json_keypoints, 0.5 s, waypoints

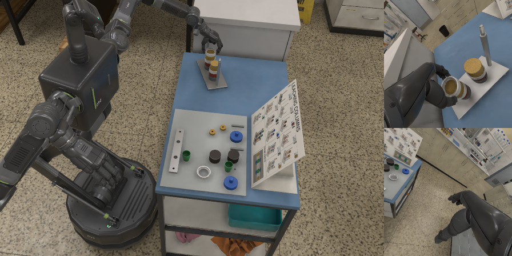R 301 -399 427, 0 0 -100, 100 0 0, 96, tips 15 -12 123, 21 106 124, 4 106 125, -13 107 122, -28 104 102. L 346 647 126, -1 0 -100, -95 -30 1, 52, tips 15 -14 125, 24 -81 126, 6 -80 125, -10 -42 56, -22 -42 51. Base. Camera 708 -855 1283, -18 63 -76, 95 32 3
{"right": {"points": [300.9, -398.4, 547.3, 242.8, -398.8, 427.3, 358.8, -398.9, 427.2], "thumb": [15.0, -12.0, 123.1], "index": [21.1, 105.7, 124.2], "middle": [3.9, 106.3, 125.3], "ring": [-12.5, 106.7, 121.6], "little": [-28.2, 104.4, 102.2]}, "left": {"points": [346.9, 646.8, 246.4, 311.3, 635.6, 126.8, 380.0, 657.6, 126.0], "thumb": [15.4, -13.7, 124.6], "index": [23.6, -81.4, 125.6], "middle": [6.0, -80.4, 125.4], "ring": [-10.3, -42.2, 56.1], "little": [-22.0, -42.0, 50.7]}, "base": [0.0, 0.0, 0.000]}

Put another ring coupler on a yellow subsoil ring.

{"right": {"points": [300.8, -399.1, 547.1, 242.7, -399.2, 427.2, 358.7, -399.3, 427.1]}, "left": {"points": [346.3, 647.2, 242.5, 318.8, 638.2, 122.5, 373.7, 655.8, 122.4], "thumb": [16.1, -28.0, 122.8], "index": [22.8, -74.7, 124.9], "middle": [6.1, -72.1, 124.1], "ring": [-10.1, -42.0, 56.4], "little": [-21.6, -42.0, 50.6]}, "base": [-0.1, -0.2, 0.000]}
